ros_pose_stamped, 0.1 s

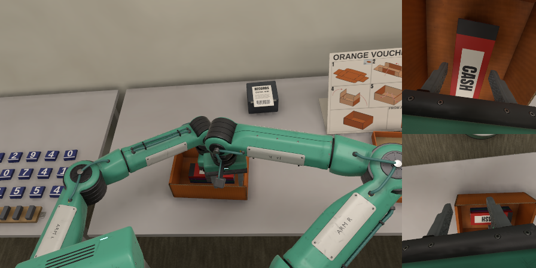R 445 -242 210, 0 0 -100, 9 100 0, 60. L 608 -195 52, -1 0 -100, 97 -23 -1, 72. Base. Camera -92 -222 1070, 65 3 -76, -11 -98 -14
right_pose: {position: {x: 0.4448, y: -0.2417, z: 0.2096}, orientation: {x: -0.043, y: -0.999, z: -0.002, w: 0.003}}
right_gripper: {position: 0.0600}
left_pose: {position: {x: 0.6078, y: -0.1949, z: 0.0519}, orientation: {x: -0.784, y: -0.621, z: 0.005, w: 0.001}}
left_gripper: {position: 0.0722}
base: {forward: 0.0000, left: 0.0000, turn_left: 0.000}

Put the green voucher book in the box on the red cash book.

right_pose: {position: {x: 0.4336, y: -0.2945, z: 0.1945}, orientation: {x: -0.151, y: -0.988, z: -0.003, w: 0.003}}
right_gripper: {position: 0.0670}
left_pose: {position: {x: 0.6085, y: -0.1949, z: 0.0856}, orientation: {x: -0.784, y: -0.621, z: 0.005, w: 0.001}}
base: {forward: -0.0001, left: 0.0000, turn_left: 0.000}
